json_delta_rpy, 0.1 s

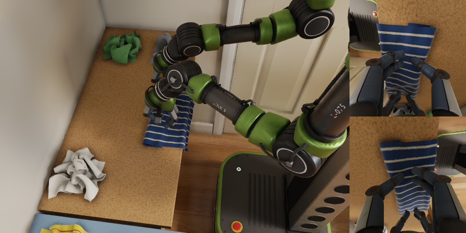R 456 -135 810, 0 0 -100, -100 0 0, 15, tips 0 -16 145, 12 17 146, -12 17 146. L 457 5 810, 0 1 -100, 100 0 0, 12, tips 0 14 144, 12 -14 146, -12 -15 146. Base. Camera 310 586 1697, 10 -56 -82, -99 -14 -3

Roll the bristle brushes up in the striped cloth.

{"right": {"position": {"x": -0.2, "y": 0.8, "z": -1.6}, "thumb": {"thumb_x": 0.0, "thumb_y": -4.8, "thumb_z": 1.6}, "index": {"index_x": 0.0, "index_y": 2.2, "index_z": 1.7}, "middle": {"middle_x": 0.0, "middle_y": 2.2, "middle_z": 1.7}}, "left": {"position": {"x": 0.4, "y": 0.4, "z": -2.6}, "grip": 0.14}}
